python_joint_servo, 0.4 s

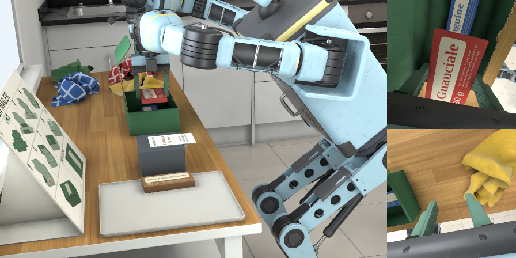R joints 151 60 -100 95 104 -99 37, 530 -368 162, 1 1 -100, -1 -100 -1, 50. L joints 138 7 -90 83 101 -93 -14, 520 -27 115, 1 0 -100, -100 1 -1, 74. Torso joints 255. Base. Camera 668 1635 570, -15 -93 -33, -98 18 -5
right.servo_j([2.639, 1.039, -1.750, 1.666, 1.812, -1.734, 0.642])
right.gripper.move(0.050)
left.servo_j([2.409, 0.124, -1.565, 1.445, 1.763, -1.623, -0.249])
left.gripper.move(0.074)
torso.move(0.255)
base.move(0.000, 0.000, 0.000)

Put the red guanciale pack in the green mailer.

right.servo_j([2.635, 1.041, -1.751, 1.666, 1.810, -1.731, 0.640])
left.servo_j([2.408, -0.001, -1.572, 1.318, 1.764, -1.618, -0.254])
left.gripper.move(0.065)
torso.move(0.256)
